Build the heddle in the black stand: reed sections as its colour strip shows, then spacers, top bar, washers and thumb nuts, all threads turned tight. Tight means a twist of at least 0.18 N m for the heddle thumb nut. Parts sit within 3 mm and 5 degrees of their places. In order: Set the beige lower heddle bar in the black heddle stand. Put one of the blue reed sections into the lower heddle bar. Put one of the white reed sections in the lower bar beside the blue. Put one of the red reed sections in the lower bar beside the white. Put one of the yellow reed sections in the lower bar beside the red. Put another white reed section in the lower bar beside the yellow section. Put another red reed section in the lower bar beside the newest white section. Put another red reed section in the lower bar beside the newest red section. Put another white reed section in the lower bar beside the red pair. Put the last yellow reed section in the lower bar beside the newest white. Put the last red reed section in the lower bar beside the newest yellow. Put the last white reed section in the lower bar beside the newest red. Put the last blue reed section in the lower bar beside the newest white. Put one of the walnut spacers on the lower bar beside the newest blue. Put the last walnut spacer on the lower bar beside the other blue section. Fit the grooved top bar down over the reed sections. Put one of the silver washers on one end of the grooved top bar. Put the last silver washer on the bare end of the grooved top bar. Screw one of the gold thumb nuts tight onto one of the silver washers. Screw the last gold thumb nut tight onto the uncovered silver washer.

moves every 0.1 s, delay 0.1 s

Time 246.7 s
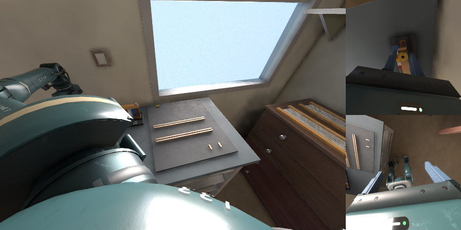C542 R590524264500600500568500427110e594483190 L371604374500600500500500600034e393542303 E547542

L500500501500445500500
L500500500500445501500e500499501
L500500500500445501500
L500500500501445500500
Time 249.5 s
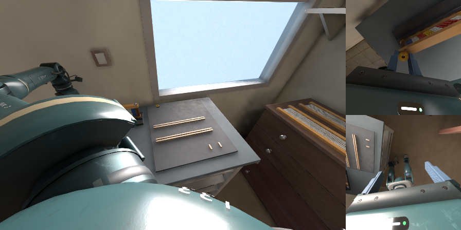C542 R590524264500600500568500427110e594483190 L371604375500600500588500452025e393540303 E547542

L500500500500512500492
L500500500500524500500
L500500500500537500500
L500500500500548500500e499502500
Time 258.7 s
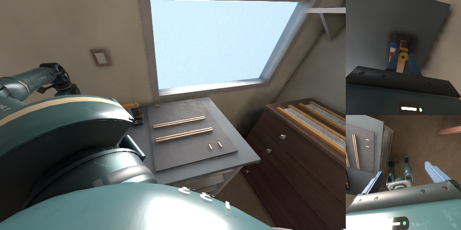C542 R590523264500600500568500427110e594482190 L371604375500600500503500600025e393542303 E547542

Re500499500 L500500500499555500500e500502500
L500500500500555500500
L500500500499549500500
L500500500499537500500
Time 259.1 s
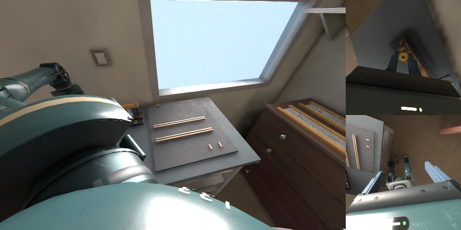C542 R590523264500600500568500427110e594482190 L371604375500600500572500569025e393542303 E547542

L500500499499524500510
L500500499500511500509
hold
hold
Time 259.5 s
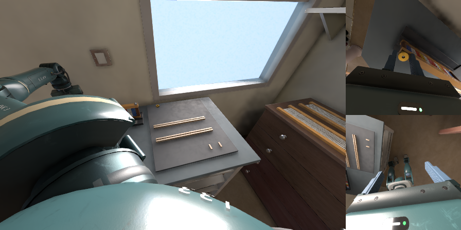C542 R590523264500600500568500427110e593482190 L371604374500600500586499552034e393542303 E547542

L500500501500494500500
L500500500500483500500e500503501
L500500500500469500500
L500500500500456501500
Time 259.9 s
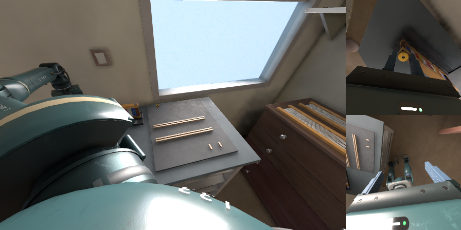C542 R590523264500600500568500427110e593482190 L371604375500600500570499571034e393542303 E547542

L500500500500449501500e501500501
L501500500500446500500
L500500500500445500500
L500501500500445500500e501501499
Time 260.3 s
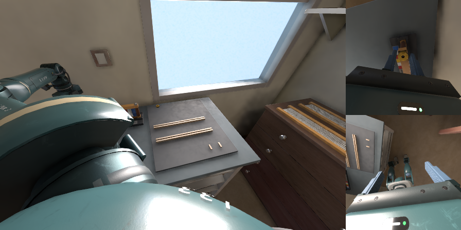C542 R590524264500600500568500427110e594482189 L371604375500600500500500600034e393542303 E547542

L500500500501446501500
L499500499501446501500
L500500500500446500500e500499501
L500500500500446500500
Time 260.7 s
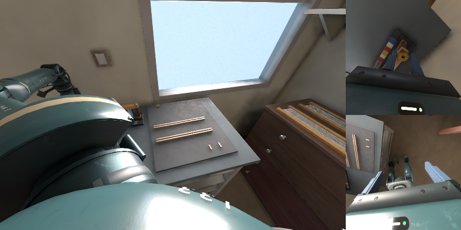C542 R590524264500600500568500427110e594483190 L371605374500600500428500569034e393542303 E547542

L500500501500446500500e500501500
L500499500501445501500
L500500500501446501500
L500500500500445500500e499500500
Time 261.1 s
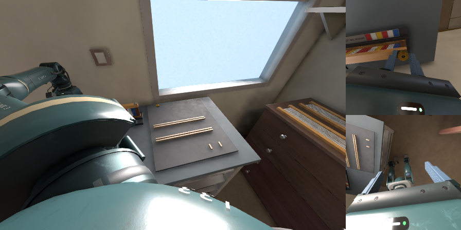C542 R590523264500600500568500427110e593482190 L371604375500600500400500496034e393540303 E547542

L500500500500445500500
L500500500500445500500
L500500500500445501500e499500500
L500500500501446501500
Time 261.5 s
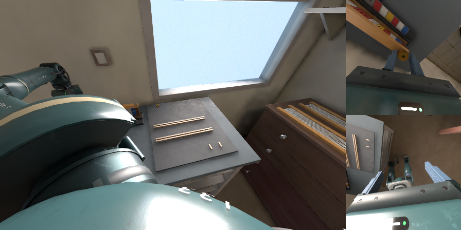C542 R590523264500600500568500427110e593482190 L371604375500600500433500425034e393541303 E547542

L500500500501445500500
L500500500500445500500e500500500
L501500500500445500500
L500500500500446500500
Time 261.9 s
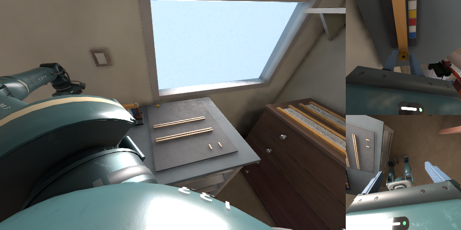C542 R590523264500600500568500427110e594482189 L371604375500600500508500400034e393541303 E547542

L499500500500446500500e500500500
L500500500500446501500
L500500500500452501500
L500500500500462500500
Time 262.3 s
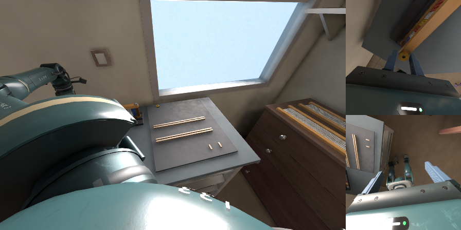C542 R590524264500600500568500427110e594482189 L371605375500600500575500434034e393540303 E547542

L500500500500475500500
L500500500500489500500
hold
hold
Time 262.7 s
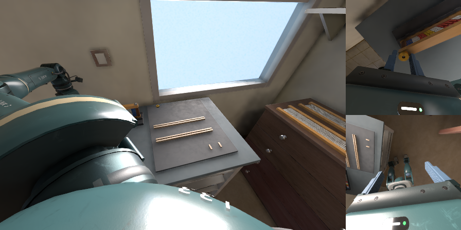C542 R590524264500600500568500427110e594482189 L371604375500600500588500452034e393539304 E547542

L500500500500500500485
hold
hold
hold
L500500500500506500500
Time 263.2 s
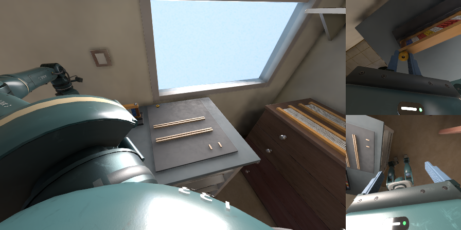C542 R590524264500600500568500427110e594482189 L371604375500600500588500452024e393539304 E547542

L500500500500517500493e499505499
L500500500500531500504
L500500500500544500500
L500500500500552499500
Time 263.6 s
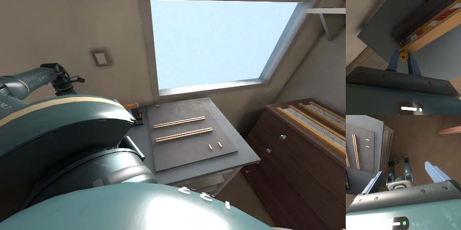C542 R590524264500600500568500427110e594482189 L371604375500600500568500427024e393540303 E547542

L500500500500554499500e499503500
L500501500499555500500
L500501500499555500500
L500500500500495500500e500499500
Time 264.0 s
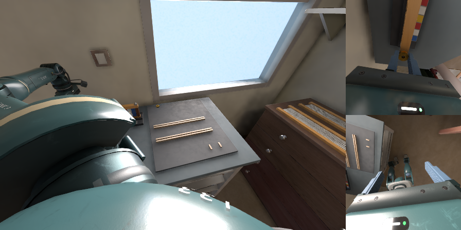C542 R590524264500600500568500427110e594482190 L371605375500600500496500400024e393541303 E547542

Le499502499
hold
hold
hold
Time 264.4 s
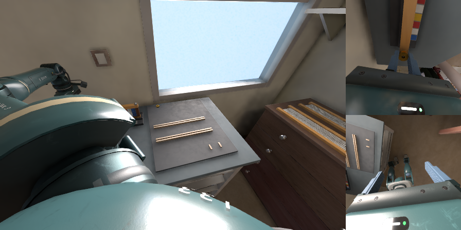C542 R590524264500600500568500427110e594482189 L371605375500600500509500400024e393541303 E547542

L500500500500505500490
L500500500500511500500
L500500500500513500500
L500500500500512500500
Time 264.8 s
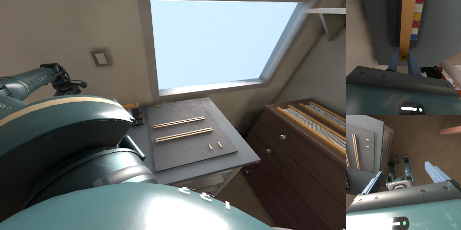C542 R590524264500600500568500427110e594482189 L371605375500600500501500400024e393541303 E547542

hold
L500500500500504500500
hold
hold
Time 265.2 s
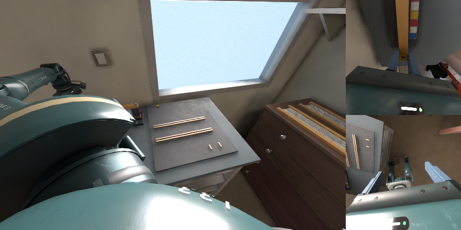C542 R590524264500600500568500427110e594482189 L371605375500600500494500400024e393541303 E547542

L500500500500502500513
hold
hold
hold
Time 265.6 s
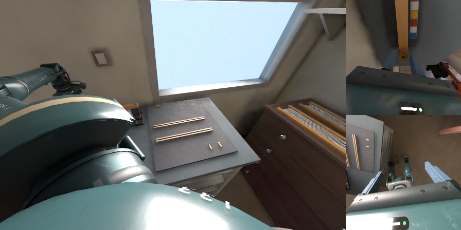C542 R590524264500600500568500427110e594482189 L371605375500600500493500400037e393541303 E547542

hold
hold
L500494500
L501488500
L503479502500498500500
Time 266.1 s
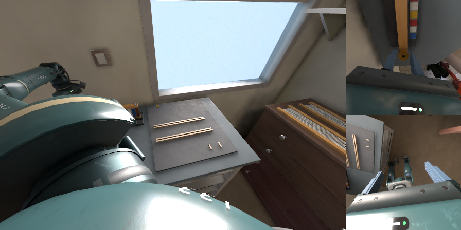C542 R590524264500600500568500427110e594482189 L371602375500600500493500400037e393540303 E547542

L507475504500496500505
L516480508500492500500
L524489512500487500500
L529497515500484500500e504501509
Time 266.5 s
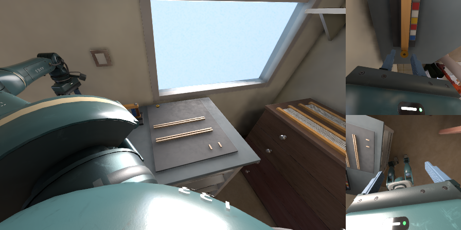C542 R590524264500600500568500427110e594482190 L377594378500600501505501400042e393537304 E547542

L530501515500483500500e504505511
L531502516500482500500
L531502516500482500500
L532502516500482500500
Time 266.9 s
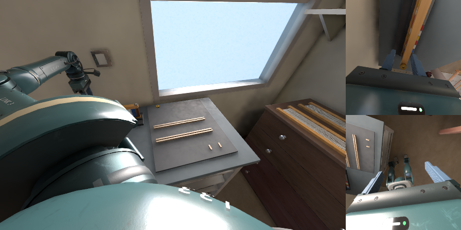C542 R590524264500600500568500427110e594483189 L390595384500600500530500405042e396539309 E547542

L532501516500482500500
L531502515500483500500
L531502515500483500500
L531502516500482500500
